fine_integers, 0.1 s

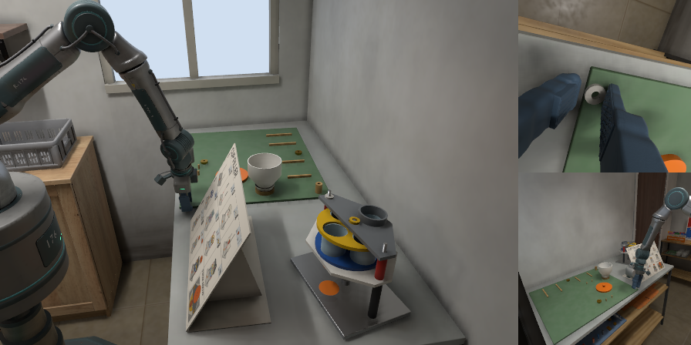R 524 194 24, 1 29 -96, 3 96 29, 26. Base. Camera 614 -913 733, 12 86 -49, 99 -15 -1
52354,19424,2375,506,31044,4657,2604,0,0,0

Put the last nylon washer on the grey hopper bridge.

52371,19172,2221,503,30784,6130,2604,-13,-7,-1
